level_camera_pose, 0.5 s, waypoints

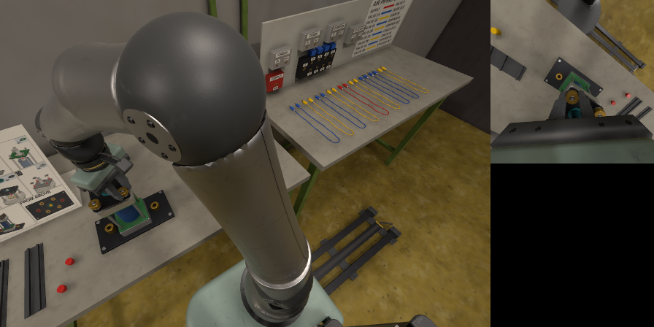R -319 476 292, 0 100 0, -28 0 -96, 23. Base. Camera 679, 0 78 63, 100 0 0
R420619323500600500472500404023 B500500500

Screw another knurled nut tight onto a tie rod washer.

R420619323500600500471500404038
